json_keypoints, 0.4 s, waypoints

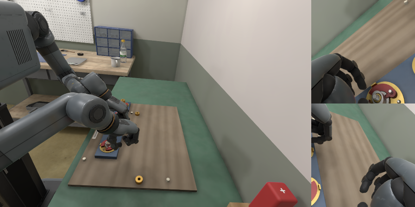R 502 -125 108, 0 0 -100, 77 64 0, 7, tips 17 30 108, 25 62 109, 6 44 75, -13 40 67. L 450 65 50, 0 0 -100, -100 3 0, 5, tips 17 -31 107, 25 -62 109, 6 -43 74, -13 -40 67. Base. Camera 558 -513 512, 8 86 -51, 99 -4 10
{"right": {"points": [501.4, -125.5, 228.0, 491.4, -133.8, 107.9, 511.8, -116.7, 108.0], "thumb": [17.4, 29.9, 107.7], "index": [25.4, 62.5, 109.3], "middle": [5.6, 43.6, 74.7], "ring": [-13.1, 39.9, 66.8]}, "left": {"points": [450.3, 65.6, 169.9, 438.0, 65.8, 49.9, 462.8, 64.9, 49.9], "thumb": [17.0, -31.1, 107.3], "index": [25.3, -61.6, 108.9], "middle": [5.6, -43.3, 74.5], "ring": [-13.1, -40.5, 66.5]}, "base": [0.0, 0.0, 0.000]}

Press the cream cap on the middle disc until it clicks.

{"right": {"points": [500.6, -125.7, 227.6, 490.1, -134.6, 107.6, 511.4, -117.1, 107.6], "thumb": [16.7, 28.5, 107.8], "index": [25.0, 62.6, 109.3], "middle": [5.6, 43.6, 74.1], "ring": [-13.3, 40.0, 66.0]}, "left": {"points": [444.3, 67.8, 147.9, 431.8, 68.0, 27.9, 457.1, 67.2, 27.9], "thumb": [17.2, -30.7, 107.2], "index": [25.0, -61.5, 108.8], "middle": [5.6, -43.3, 74.6], "ring": [-13.3, -40.4, 65.7]}, "base": [0.0, 0.0, -0.001]}
